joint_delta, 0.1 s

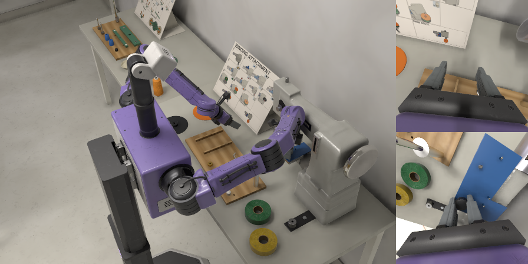R joints 101 6 57 60 94 83 -108, 597 -42 210, -1 0 -100, 76 64 -1, 24. L joints 103 66 44 122 11 59 78, 514 291 154, 64 6 -76, 11 -99 0, 66. Torso joints 826. Base. Camera -204 -1096 1627, 26 67 -70, 91 -42 -6

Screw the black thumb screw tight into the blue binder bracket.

R498496498492501502667476 L499498501497502498500500 B500500500
